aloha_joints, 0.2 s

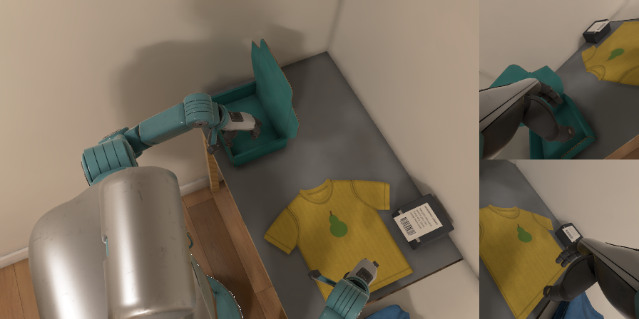R joints 26 14 -25 109 15 -85 13, 497 -129 120, -1 0 -100, 95 30 -1, 54, tips 15 14 124, 21 82 125, 4 84 125. L joints 1 35 11 139 34 -96 19, 381 327 190, 0 0 -100, -100 0 0, 54, tips 15 -14 124, 21 -82 125, 4 -84 125. Torso joints 345. Base. Camera 149 -199 1254, 17 40 -90, 92 -40 0
[0.024, 0.611, 0.200, 2.432, 0.588, -1.676, 0.337, 0.56, 0.015, -0.014, 0.124, 0.021, -0.082, 0.125, 0.004, -0.084, 0.125, 0.460, 0.246, -0.440, 1.899, 0.264, -1.480, 0.234, 0.56, 0.015, 0.014, 0.124, 0.021, 0.082, 0.125, 0.004, 0.084, 0.125, 0.345, 0.000, 0.000, 0.000]

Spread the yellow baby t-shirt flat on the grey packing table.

[0.110, 0.573, 0.042, 2.416, 0.484, -1.698, 0.395, 0.52, 0.015, -0.016, 0.124, 0.021, -0.079, 0.125, 0.004, -0.081, 0.125, 0.489, 0.231, -0.436, 1.837, 0.241, -1.453, 0.244, 0.52, 0.015, 0.016, 0.124, 0.021, 0.079, 0.125, 0.004, 0.081, 0.125, 0.345, 0.000, 0.000, 0.000]
